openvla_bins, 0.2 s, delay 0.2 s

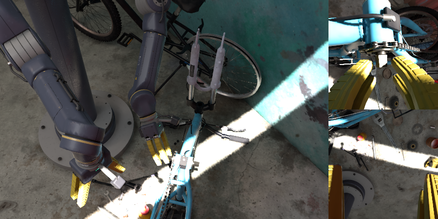R -182 208 925, 0 61 79, -70 56 -44, 110. L 2 184 1201, 34 92 18, -19 26 -95, 27. Camera 1597, 0 -61 -79

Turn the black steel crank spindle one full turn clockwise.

128 128 128 128 128 128 255 128 127 126 104 113 132 58
